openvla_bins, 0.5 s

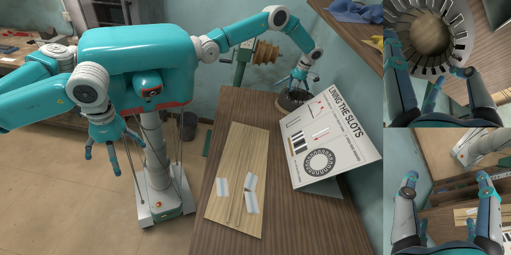R -210 64 521, -3 70 71, 95 -19 24, 126, tips 0 -73 123, 72 0 123, 0 72 123, -72 0 123. L 566 -224 1067, -14 69 71, -5 71 -70, 15, tips 0 14 124, 96 0 108, 0 -14 123, -95 0 109. Base. Camera 1605, 3 -71 -71

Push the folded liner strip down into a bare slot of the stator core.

128 128 128 128 128 128 255 128 128 128 128 128 128 128 128 128 128 128 128 137 144 130 62 127 118 29 128 128 128 128 128 128 128 128 128 128 128 128 128 128 128
